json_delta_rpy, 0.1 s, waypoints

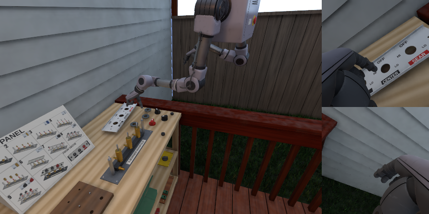R 399 -330 286, 0 0 -100, 100 0 0, 96, tips 15 -12 123, 26 105 124, 5 106 125, -16 106 122, -40 102 103. L 502 294 126, 0 0 -100, -92 -40 0, 68, tips 15 10 123, 26 -103 125, 5 -43 74, -11 -40 66, -27 -37 59. Base. Camera -270 991 686, 53 -69 -49, -81 -59 -4

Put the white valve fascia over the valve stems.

{"right": {"position": {"x": -0.5, "y": -0.1, "z": 0.3}, "rotation": {"roll": 0.2, "pitch": 0.2, "yaw": 0.0}, "thumb": {"thumb_x": 0.0, "thumb_y": 0.1, "thumb_z": 0.0}}, "left": {"position": {"x": 0.5, "y": 0.2, "z": 0.3}, "rotation": {"roll": 0.4, "pitch": 0.0, "yaw": -0.4}, "thumb": {"thumb_x": 0.0, "thumb_y": 0.4, "thumb_z": 0.6}, "index": {"index_x": 0.2, "index_y": 0.0, "index_z": 0.4}, "middle": {"middle_x": 0.0, "middle_y": 0.0, "middle_z": 0.1}, "ring": {"ring_x": -0.2, "ring_y": 0.0, "ring_z": 0.1}, "little": {"little_x": -0.3, "little_y": -0.2, "little_z": -0.3}}, "base": {"forward": 32.4, "left": 8.7, "turn_left": 0.0}}
